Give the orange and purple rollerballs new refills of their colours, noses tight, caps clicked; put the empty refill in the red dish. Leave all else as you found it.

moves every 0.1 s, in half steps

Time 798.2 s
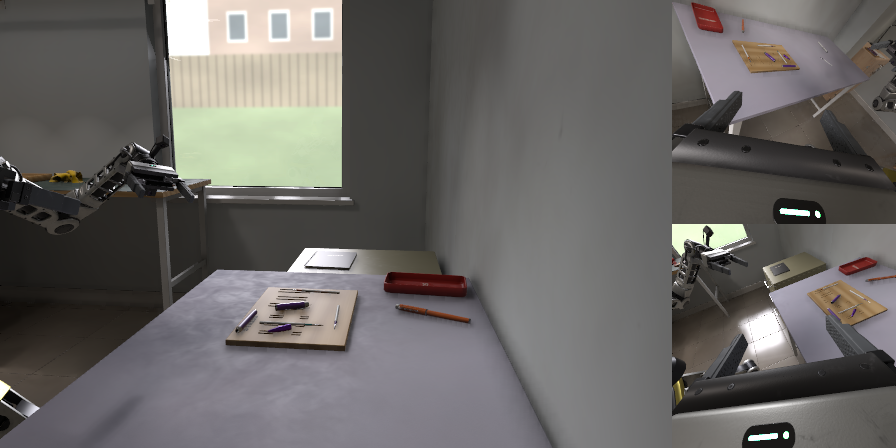C510 R407522418535536586593499462110e358567354 L409535535559537428430480432110e317554584

hold
R500496500 L500496500
R500486500e500486500 L500486500e500486500
R500472500e498472501 L500472500e500470500
R500460500e500460500 L500460500e500460500
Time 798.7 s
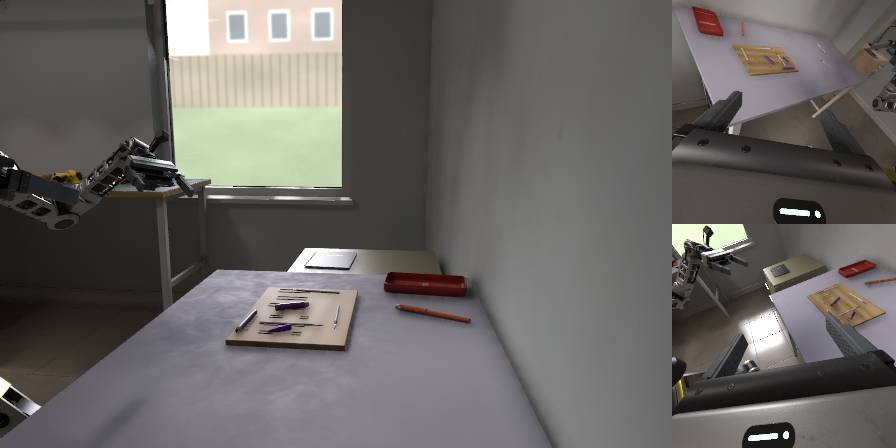C510 R407518418535536586593499462110e359563354 L409530535559537428430480432110e317551584

R500450500e505452496 L500450500e503454501
R500448500e506448495 L500448500e504452503
R500454500e503454496 L500454500e503456501
R500460500e500460500 L500460500e500460500
R500460500e498462501 L500460500e500462500
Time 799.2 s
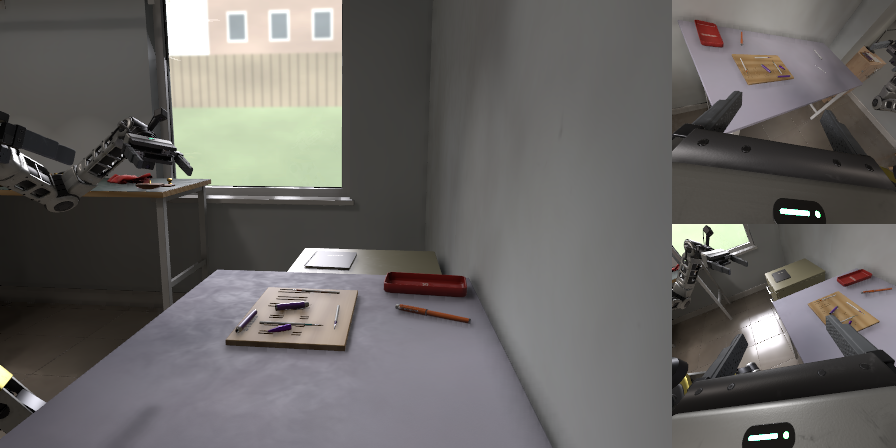C510 R407505418535536586593499462110e359550353 L409518535559537429430480432110e318539585

R500460500e498462501 L500462500e499460498
R500462500e499462503 L500462500e499460498
R500462500e499462503 L500460500e500460500
R500460500e500460500 L500458500e500460500
R500460500e500460500 L500460500e500460500
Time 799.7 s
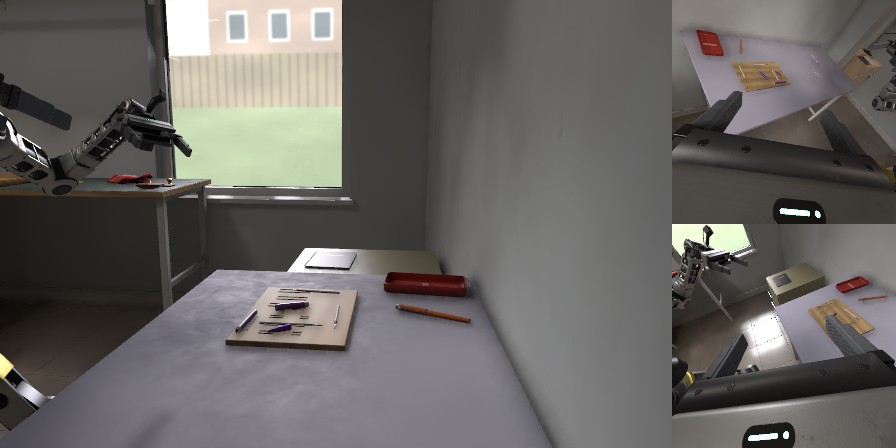C510 R407494418535536586593499462110e359540353 L409506535559537429430480432110e318528585

R500462500e498462501 L500464500e497462499
R500470500e494470505 L500472500e495464498
R500484500e493482508 L500484500e495478498
hold
hold
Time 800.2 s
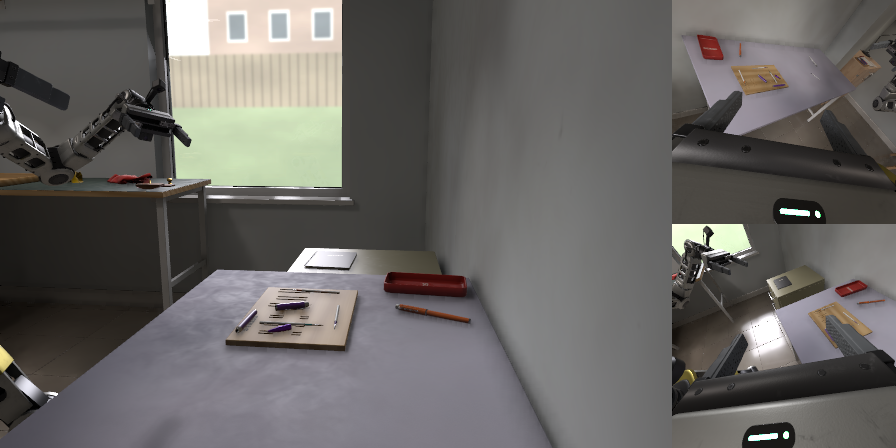C510 R407489418535536586593499462110e358533354 L409502535559537428430480432110e317521584

hold
hold
R500498500
B502500497
B509500487
B518500473
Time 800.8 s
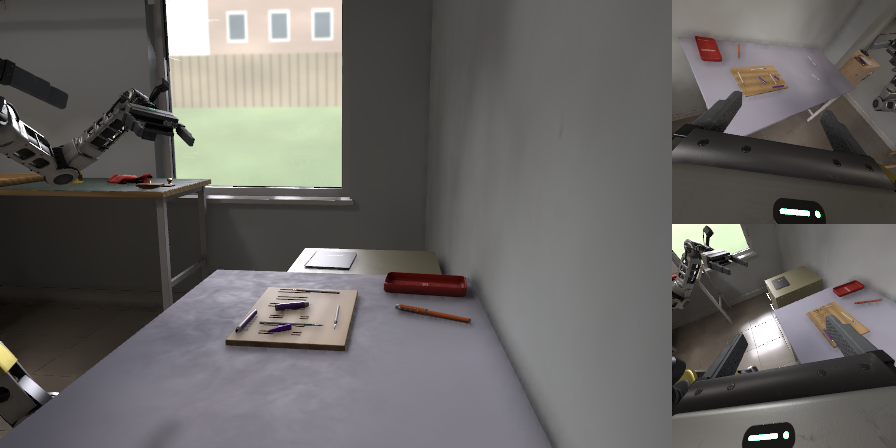C510 R408489416538536585592499460110e358533354 L413501533558537427428481433110e320521585

B527499459
R502500499 L504500498 B535498447
R501500497 B542498438
B546497431
L502500499 B549497428
